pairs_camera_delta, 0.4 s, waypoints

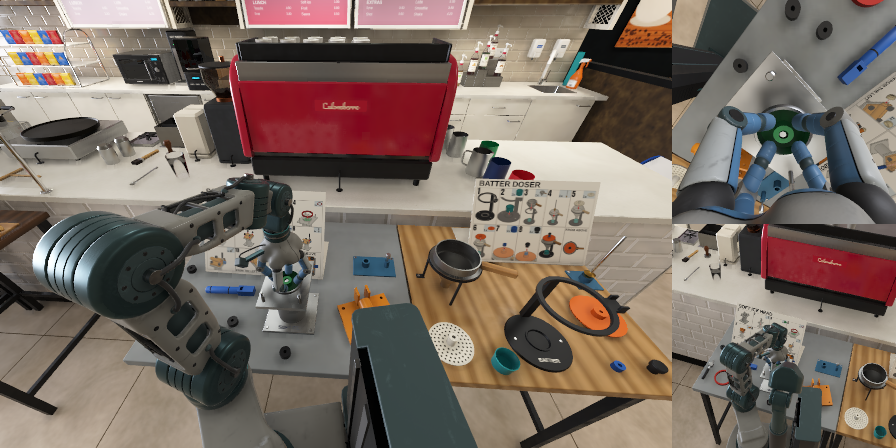R -134 146 700, 0 76 65, 6 -65 76, 38, tips 0 -28 157, 28 0 157, 0 28 157, -29 0 158. Base. Head -98 39. Camera 723, 0 -77 -64

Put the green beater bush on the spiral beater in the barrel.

position x=-49 y=-49 z=-48 rotation rx=+10.2 ry=-3.3 rz=-6.5 grip=+99 thumb thumb_x=+0 thumb_y=-47 thumb_z=-1 index index_x=+48 index_y=+0 index_z=+0 middle middle_x=+0 middle_y=+46 middle_z=+0 ring ring_x=-44 ring_y=+0 ring_z=-1 | base forward=+0 left=+0 turn_left=+0.0
